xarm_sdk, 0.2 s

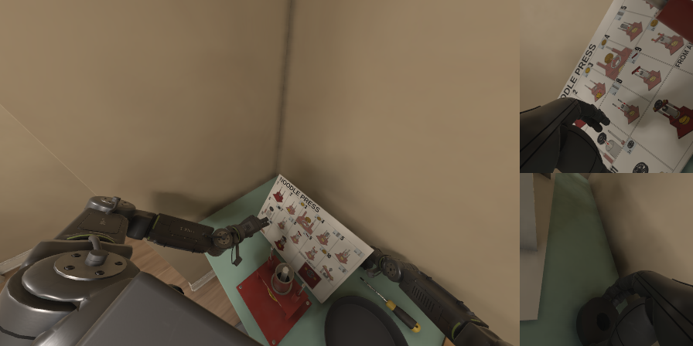R 554 -254 17, 0 1 -100, 92 39 1, 51, tips 13 8 104, 20 71 105, 5 71 105, -8 34 50, -17 34 45. L 441 181 147, 50 -2 -87, -71 57 -42, 69, tips 13 2 105, 20 -80 106, 5 -80 105, -8 -34 55, -18 -33 50. Base. Camera 128 34 801, 65 29 -70, 41 -91 0
right.set_servo_cartesian([554.1, -253.8, 17.0, 179.7, -0.2, 113.3])
right.set_gripper_position(539)
right.move_thumb(13.0, 7.7, 104.5)
right.move_index(20.0, 71.2, 105.3)
right.move_middle(5.4, 71.5, 105.3)
right.move_ring(-8.2, 33.8, 50.4)
right.move_little(-17.4, 33.9, 45.2)
left.set_servo_cartesian([440.6, 181.0, 146.6, -154.2, 15.7, -121.3])
left.set_gripper_position(732)
left.move_thumb(13.0, 1.7, 104.6)
left.move_index(20.2, -80.3, 105.6)
left.move_middle(4.8, -80.2, 105.3)
left.move_ring(-7.9, -34.2, 55.3)
left.move_little(-18.1, -33.2, 49.7)
base.move(0.0, 0.0, 0.0)

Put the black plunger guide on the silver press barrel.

right.set_servo_cartesian([554.6, -254.4, 23.9, 179.7, -0.2, 113.3])
right.set_gripper_position(386)
right.move_thumb(14.0, 28.3, 101.5)
right.move_index(19.0, 60.6, 104.5)
right.move_middle(5.3, 59.8, 103.3)
right.move_ring(-8.2, 33.8, 48.8)
right.move_little(-17.7, 33.3, 43.9)
left.set_servo_cartesian([440.8, 181.1, 146.5, -154.2, 15.7, -121.3])
left.set_gripper_position(733)
left.move_thumb(13.1, 1.6, 104.6)
left.move_index(20.2, -80.2, 105.6)
left.move_middle(4.8, -80.9, 105.3)
left.move_ring(-7.9, -34.3, 55.3)
left.move_little(-17.9, -33.2, 49.0)
base.move(0.0, -0.2, 0.0)
